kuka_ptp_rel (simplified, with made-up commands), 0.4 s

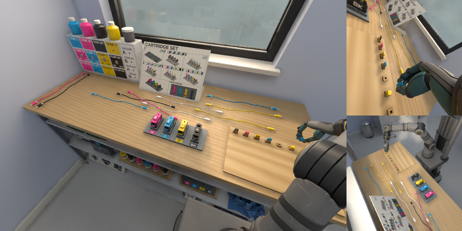R joints 5 27 -41 82 56 77 -93, 495 -185 98, 0 -1 -100, 80 60 0, 6, tips 13 29 104, 21 47 105, 6 49 105. Torso joints 379. Base. Camera 15 187 553, 65 25 -72, 36 -93 0

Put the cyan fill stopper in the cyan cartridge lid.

PTP_REL {A1 -13.78, A2 -11.97, A3 3.75, A4 11.94, A5 -7.41, A6 -7.99, A7 5.16}
GRIP(0.0)
